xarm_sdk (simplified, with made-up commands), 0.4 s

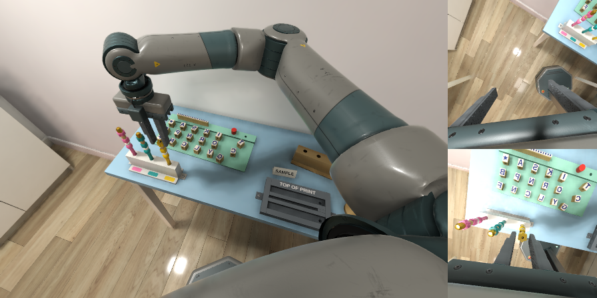R 540 34 206, 0 0 -100, -54 -84 0, 32. L 424 458 389, 0 0 -100, 0 -100 0, 128. Base. Camera 125 -23 651, 56 -21 -80, -35 -94 0
right.set_servo_cartesian([540.2, 34.1, 205.7, 180.0, -0.1, -32.8])
right.set_gripper_position(214)
left.set_servo_cartesian([423.9, 458.0, 389.1, 180.0, 0.1, 0.1])
left.set_gripper_position(850)
base.move(0.0, 0.0, 0.0)

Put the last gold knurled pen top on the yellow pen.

right.set_servo_cartesian([533.6, 11.4, 246.6, 179.9, -0.1, -33.3])
left.set_servo_cartesian([423.8, 458.1, 389.1, 180.0, 0.0, 0.0])
base.move(0.0, -0.1, 0.0)
